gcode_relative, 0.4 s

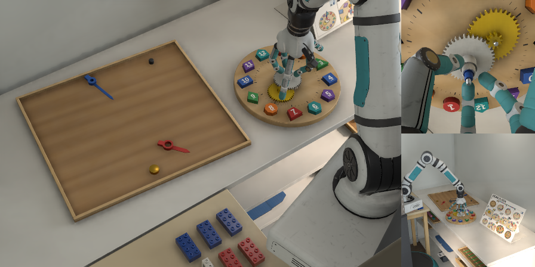R 452 -319 72, 2 1 -100, 99 10 2, 28, tips 0 -22 146, 110 -36 131, 13 18 147, -13 18 147, -111 -36 131. Base. Camera -101 772 1316, 38 -48 -79, -77 -64 2

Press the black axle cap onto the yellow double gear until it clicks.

G91 G1 X30.4 Y16.3 Z41.4 A-0.1 B-0.2 C2.4 S28.1
